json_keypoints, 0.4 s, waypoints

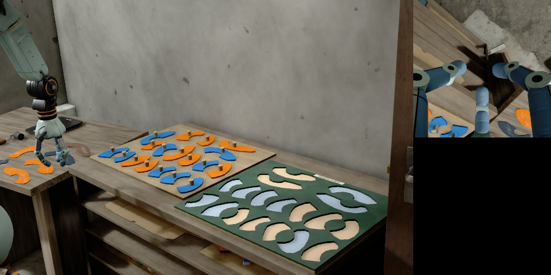R 378 -34 119, 0 -1 -100, 22 98 -1, 36, tips 0 -31 147, 20 12 147, -20 12 147. Base. Camera -980 -1175 817, 85 38 -36, 38 -92 -6
{"arm": {"points": [378.2, -33.4, 239.4, 372.1, -61.7, 119.6, 384.2, -7.2, 119.1], "thumb": [0.0, -30.9, 146.9], "index": [20.3, 11.7, 147.0], "middle": [-20.3, 11.7, 147.1]}, "base": [0.0, 0.0, 0.000]}

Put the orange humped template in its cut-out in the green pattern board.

{"arm": {"points": [399.3, 27.6, 196.9, 394.1, 6.2, 76.9, 405.3, 49.1, 76.9], "thumb": [0.0, -20.9, 146.3], "index": [16.2, 9.3, 146.1], "middle": [-16.2, 9.3, 146.1]}}
